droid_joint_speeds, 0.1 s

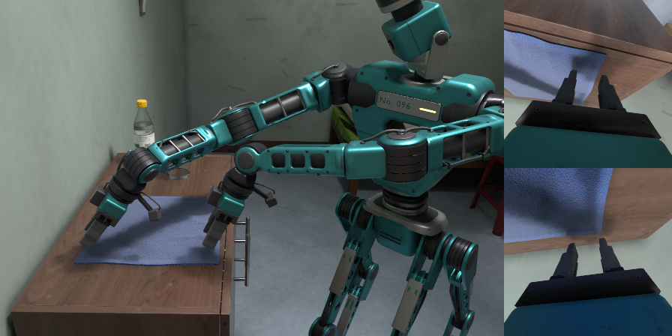R joints 69 25 -56 37 31 -64 52, 708 -403 57, 46 -38 -80, 63 78 0, 42. L joints 85 -18 -100 50 -101 58 -149, 520 -212 61, 31 -29 -90, 68 73 0, 42. Torso joints 161. Camera 1084 447 619, -66 -63 -41, -70 72 3

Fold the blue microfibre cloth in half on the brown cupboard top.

[0.06, -0.10, 0.00, -0.22, 0.01, 0.09, -0.07, 0.56, -0.01, -0.02, -0.01, -0.03, 0.00, 0.00, -0.01, 0.56, 0.000]
